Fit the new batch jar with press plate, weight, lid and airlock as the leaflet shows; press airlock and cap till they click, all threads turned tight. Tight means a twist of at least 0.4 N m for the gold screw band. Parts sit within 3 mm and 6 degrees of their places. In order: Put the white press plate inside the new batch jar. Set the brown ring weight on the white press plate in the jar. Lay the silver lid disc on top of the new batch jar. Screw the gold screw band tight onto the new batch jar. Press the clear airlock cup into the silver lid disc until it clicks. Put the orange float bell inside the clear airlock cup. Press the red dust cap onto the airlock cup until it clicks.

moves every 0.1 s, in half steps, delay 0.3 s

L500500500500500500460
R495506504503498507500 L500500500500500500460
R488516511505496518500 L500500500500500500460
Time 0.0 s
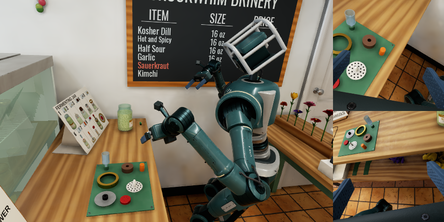C521 R542583566433558455460523589110e613608625 L493600437465564568587495549110e566615384

R481526518507492526500 L500500500500500500460
R477532521509492530500 L500500500500500500460
R474536521511492531500 L500500500500500500460
R472538520514494530500 L500500500500500500463
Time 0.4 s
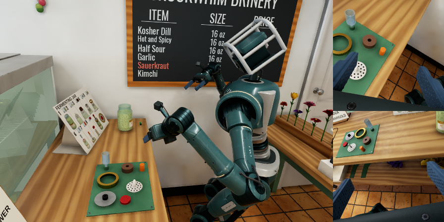C521 R540585568429553454457518588110e616611624 L492600437465564568587495549084e566615384

R470540521515496532500
R467544521515496532500
R461550520516496530500
R454556515516498530500
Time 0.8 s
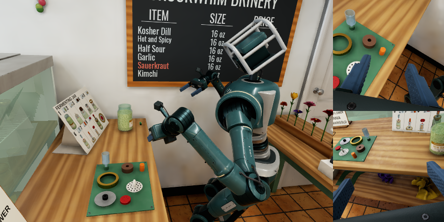C521 R533594573419538455449496586110e628625616 L493600437465564568587495549044e566615384

R445564507515500529500
R436568496511500524500
R430568483503502517500e471548445
R430566471496504509500
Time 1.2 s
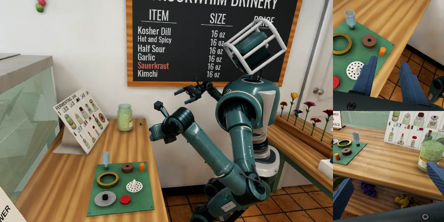C521 R524604576414526457451477584110e632633610 L493600437465564568587495549034e566615384

R430562461491504503500
R428556453486504500500
R428552446482504495500
R431548441478504490500
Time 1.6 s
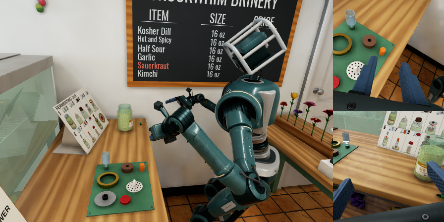C521 R509619572411517458455471585110e627643598 L492600437465564568587495549034e566615384

R434544440476504489500
R439540443478504490500
R450532453481504492500
R463522466486502493500
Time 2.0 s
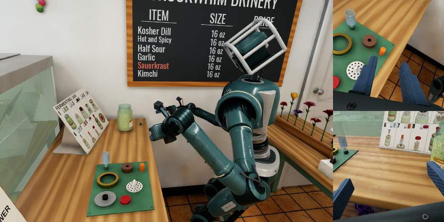C521 R494630560410514459457486589110e615649586 L493600437465564568587495549034e566615384

R479512481492502495500
hold
hold
R500500500
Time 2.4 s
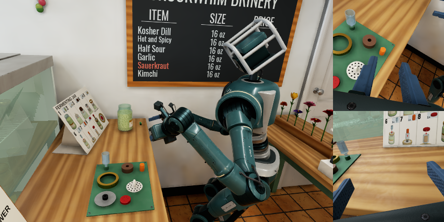C521 R484637551410514459458499591110e606651576 L492600437465564568587495549034e566615384

hold
R500500500 B501499500
B506496500
B516489501
B527482502
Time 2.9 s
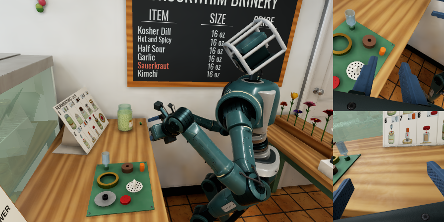C521 R484637551410514459459500591110e605651574 L492600437465564568587495549034e566615384

B536475503
B543471504
B547468504
B548468504
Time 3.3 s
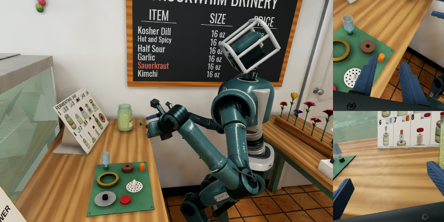C521 R479637559410514459459500591110e602651581 L488600445465564568587495550034e563615390

B546469503
B542472503
B535476503
B526482502
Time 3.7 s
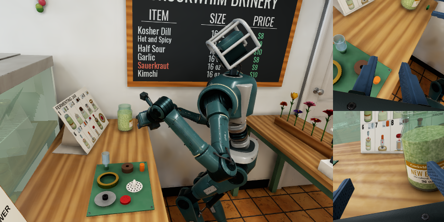C521 R466637579410514458458500591110e589651602 L477600466464564568586495551034e552615411

B516489501
hold
hold
hold
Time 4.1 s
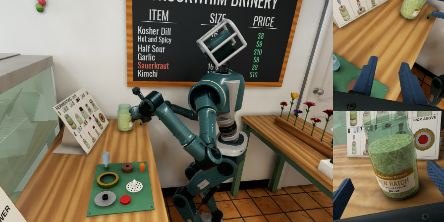C521 R457637594411514457457500590110e579651618 L468600480463564567586495551034e544615427

hold
hold
hold
hold
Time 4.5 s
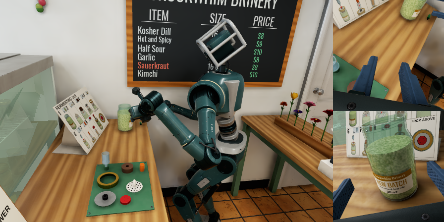C521 R457637593411514457457500590110e578651620 L468600480463564568586495551034e543615428

hold
L498500503
L497502508
L496502514499502497500e487500501
L495502518499502494500e479500503
L492504523499502494500e476500504
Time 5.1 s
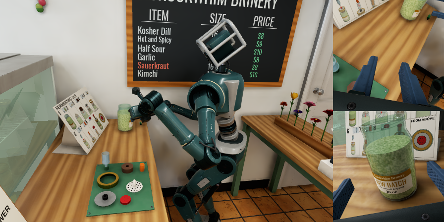C521 R457637594411514457457500590110e578651620 L468600480463564568586495551034e543615428

L491504528498502496500e475498502
L489504531498502496500e472498503
L489504536497502493500e466496504
L489506538496502492500e461492505
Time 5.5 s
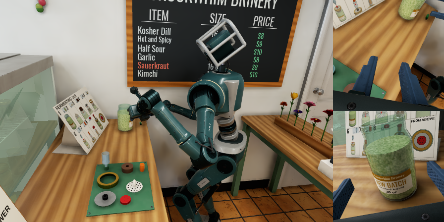C521 R457637594411514457457500590110e578651620 L467601484466565568586493550034e539615429

L490506541493500493500e461490505
L490504541492500495500e458486506
L490504544492500495500e458482506
L491506542490498493500e458480506
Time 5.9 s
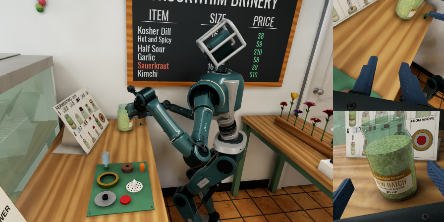C521 R457637594411514457457500590110e578651620 L464602492470569566587490549034e531613430

L491506539487496494500e458474506
L491506535486494496500e457468508
L492506531483492496500e461466505
L491508525482490498500e463464505
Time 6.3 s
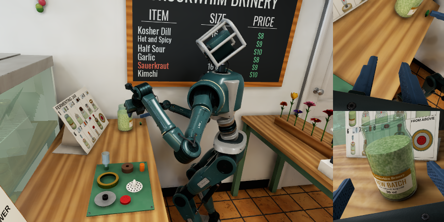C521 R457637594411514457457500590110e578651620 L462603502474576560585489551034e520608431

L491508518481486500500e470462502
L489508510481484500500e473456501
L487506501482480502500e477452502
L486508493481476504500e485450497
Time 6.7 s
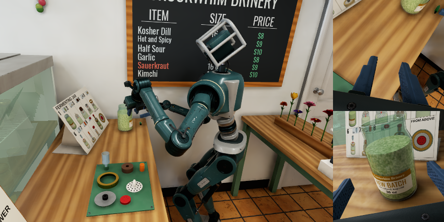C521 R457637594411514457457500590110e578651620 L460604508473582550582493557034e513602432

L485508483481474504500e491448496
L484506473482472505500e500448493
L484504463483468508500e505448489
L483504453485466509500e514452490
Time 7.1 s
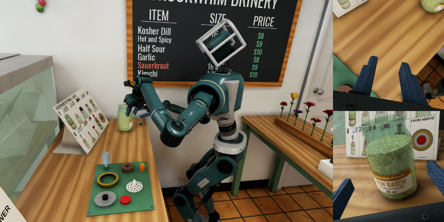C521 R457637594411514457457500590110e578651620 L457606509466588532573503569034e508591432

L485502442486464510500e519454489
Re500500500 L490504436487462508500e526458486
L491502430489460510500e530466484
L493500424492458512500e537468484
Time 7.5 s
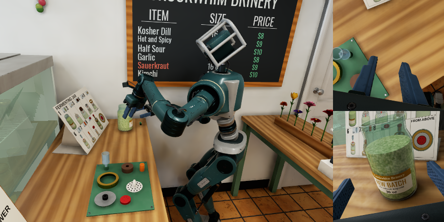C521 R457637594411514457457500590110e578651620 L454607501456589511554516583034e510580430

L499506421495458511500e541476484
L504506421497458512500e544482484
L509508420498458511500e546484485
L513510422501460510500e548492486
